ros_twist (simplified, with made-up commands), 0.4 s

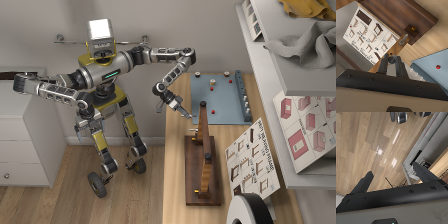R 376 -275 272, 0 0 -100, 0 100 0, 110. L 524 204 218, 73 35 -59, -67 55 -50, 20. Base. Camera 1466 -664 1437, -58 45 -68, 62 79 0

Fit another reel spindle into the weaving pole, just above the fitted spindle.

right_twist: {linear: {x: 0.000, y: 0.000, z: 0.000}, angular: {x: 0.00, y: 0.00, z: 0.00}}
right_gripper: {position: 0.110}
left_twist: {linear: {x: 0.033, y: -0.008, z: -0.058}, angular: {x: 0.00, y: 0.00, z: -0.02}}
left_gripper: {position: 0.001}
cmd_vel: {linear: {x: 0.000, y: 0.000}, angular: {z: 0.000}}
